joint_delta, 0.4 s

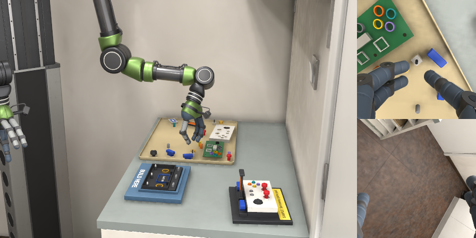R joints 0 -35 130 0 -99 0, 310 -221 1003, 58 0 -82, 82 0 58, 126, tips 0 -75 146, 12 74 147, -12 74 147. L joints 42 4 82 31 -108 56, 385 426 904, 0 3 -100, 7 -100 -3, 20, tips 0 19 146, 12 -18 146, -12 -18 146. Torso joints 823. Base. Camera 1600 -653 1534, -73 61 -32, 64 77 0

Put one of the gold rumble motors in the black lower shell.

Ri500500500m500500500 L544495477495526491501t500501499i500500500m500500500
